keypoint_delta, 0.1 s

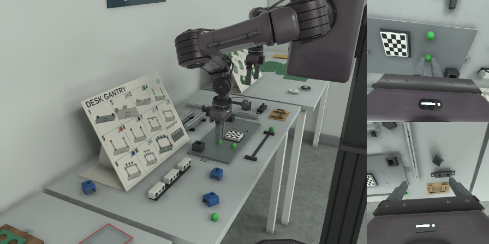R 327 449 1593, 0 100 -1, 46 1 89, 110. L 148 575 1233, -1 100 0, -45 0 -89, 16. Base. Camera 1399, 1 39 92, 100 -2 0

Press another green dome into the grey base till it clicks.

R500500500 L500500500506499514492499485 B500500500
